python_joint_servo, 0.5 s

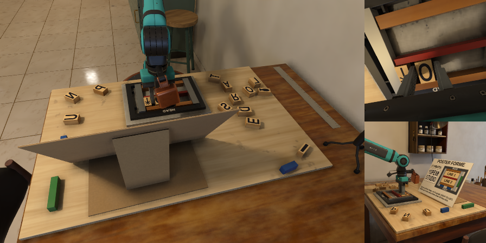R joints -10 -5 117 0 68 -8, 569 93 49, 0 0 -100, -31 95 0, 35. Camera 1215 202 593, -70 -2 -71, -6 100 3
arm.servo_j([-0.183, -0.096, 2.047, -0.004, 1.189, -0.132])
arm.gripper.move(0.035)

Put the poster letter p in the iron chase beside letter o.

arm.servo_j([-0.175, -0.110, 2.022, 0.000, 1.222, -0.129])
arm.gripper.move(0.034)
